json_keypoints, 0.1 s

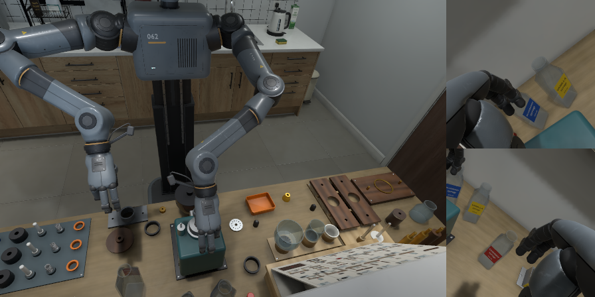R 538 -227 295, 0 0 -100, 100 2 0, 72, tips 17 2 124, 28 91 125, 6 91 125, -13 40 67. L 674 12 223, 0 0 -100, -100 -3 0, 66, tips 22 -7 124, 27 -90 124, 6 -90 124, -13 -40 67. Base. Camera 1033 -75 915, -70 23 -68, 24 97 8
{"right": {"points": [537.4, -227.4, 414.9, 491.4, -228.0, 294.8, 583.6, -226.3, 294.9], "thumb": [17.1, 2.2, 123.7], "index": [27.6, 90.7, 125.0], "middle": [5.6, 91.3, 124.8], "ring": [-13.1, 40.3, 66.7]}, "left": {"points": [673.7, 11.7, 343.0, 630.8, 10.4, 222.9, 717.0, 12.9, 223.1], "thumb": [21.6, -7.1, 123.9], "index": [27.5, -89.5, 124.4], "middle": [5.6, -90.0, 124.3], "ring": [-13.1, -40.1, 66.6]}, "base": [0.0, 0.0, 0.000]}

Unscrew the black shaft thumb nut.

{"right": {"points": [537.6, -225.3, 415.3, 491.6, -226.2, 295.3, 583.8, -224.5, 295.4], "thumb": [17.2, 2.3, 123.7], "index": [27.7, 90.8, 124.9], "middle": [5.6, 91.4, 124.8], "ring": [-13.1, 40.3, 66.8]}, "left": {"points": [664.5, 24.3, 340.8, 621.1, 23.3, 220.8, 708.2, 25.2, 220.9], "thumb": [14.3, -6.0, 123.4], "index": [27.2, -89.7, 124.3], "middle": [5.6, -90.2, 124.4], "ring": [-13.2, -40.1, 66.0]}, "base": [0.1, 0.0, 0.001]}
